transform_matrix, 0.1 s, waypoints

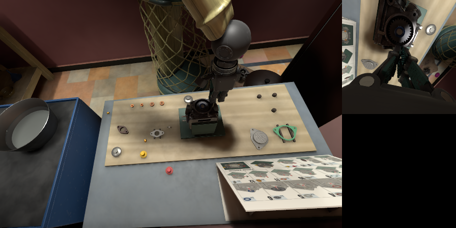R 649 -525 177, 0 1 -100, -74 67 0, 4. Camera 785 -843 670, -39 29 -87, 74 67 -10
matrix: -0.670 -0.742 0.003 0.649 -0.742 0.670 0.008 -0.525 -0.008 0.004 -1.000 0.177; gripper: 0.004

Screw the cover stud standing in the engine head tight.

matrix: -0.896 -0.443 0.001 0.651 -0.443 0.896 -0.001 -0.529 0.000 -0.001 -1.000 0.177; gripper: 0.000
